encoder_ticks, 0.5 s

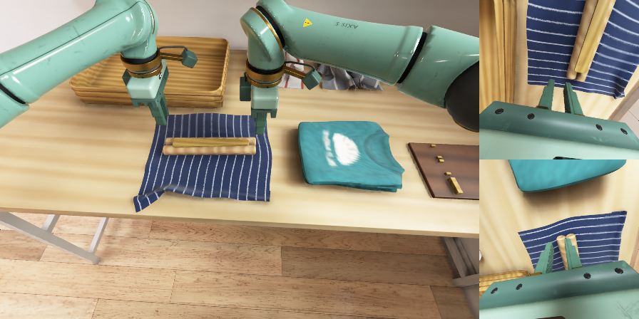R joints 101 11 -91 75 -127 107 -61, 569 -22 854, 0 0 -100, -100 -3 0, 23. L joints 88 34 -70 85 119 -124 3, 584 204 854, -1 1 -100, -100 -3 1, 20. Torso joints 214. Base. Head 3 54. Camera 195 4 1237, 58 3 -81, 5 -100 0
3193,2168,1018,2902,603,3261,1351,23,3044,2435,1251,3017,3397,637,2078,20,214,0,0,2048,2081,2667

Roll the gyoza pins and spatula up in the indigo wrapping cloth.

3204,2275,1004,2945,622,3253,1296,20,3060,2362,1225,3002,3395,650,2138,20,214,0,0,2048,2081,2667
